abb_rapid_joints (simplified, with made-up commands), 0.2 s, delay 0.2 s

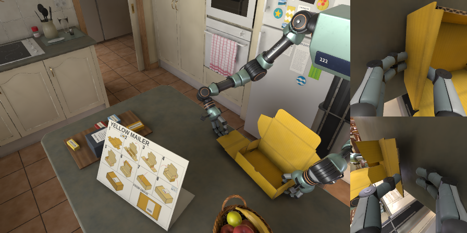R joints 18 26 60 76 -92 76, 497 -272 40, 3 79 -61, -3 -61 -79, 30, tips 0 -24 145, 12 23 147, -12 23 147. L joints 17 -2 81 23 -96 92, 510 127 24, 0 -42 -91, -2 -91 41, 4, tips 0 12 144, 12 -9 144, -12 -9 144. Torso joints 878. Base. Camera 1219 407 942, -41 -66 -63, -83 56 -4
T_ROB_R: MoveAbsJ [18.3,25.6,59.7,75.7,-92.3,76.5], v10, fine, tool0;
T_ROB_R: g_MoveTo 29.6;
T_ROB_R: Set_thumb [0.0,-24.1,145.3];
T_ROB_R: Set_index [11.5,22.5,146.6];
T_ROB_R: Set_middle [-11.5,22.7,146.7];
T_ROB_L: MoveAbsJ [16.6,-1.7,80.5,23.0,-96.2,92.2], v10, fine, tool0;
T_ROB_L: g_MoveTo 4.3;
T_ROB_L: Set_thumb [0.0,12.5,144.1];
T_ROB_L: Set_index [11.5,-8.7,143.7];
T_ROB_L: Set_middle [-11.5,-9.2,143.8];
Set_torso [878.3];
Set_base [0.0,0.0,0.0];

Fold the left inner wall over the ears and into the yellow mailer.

T_ROB_R: MoveAbsJ [18.1,25.8,59.9,75.8,-92.2,76.4], v10, fine, tool0;
T_ROB_R: g_MoveTo 30.1;
T_ROB_R: Set_thumb [0.0,-24.3,145.3];
T_ROB_R: Set_index [11.5,22.9,146.5];
T_ROB_R: Set_middle [-11.5,23.1,146.4];
T_ROB_L: MoveAbsJ [16.1,-1.4,81.1,23.6,-96.3,92.3], v20, fine, tool0;
T_ROB_L: g_MoveTo 0.0;
T_ROB_L: Set_thumb [0.0,-6.6,134.0];
T_ROB_L: Set_index [11.5,2.8,138.6];
T_ROB_L: Set_middle [-11.5,2.5,138.9];
Set_base [0.1,0.0,0.0];
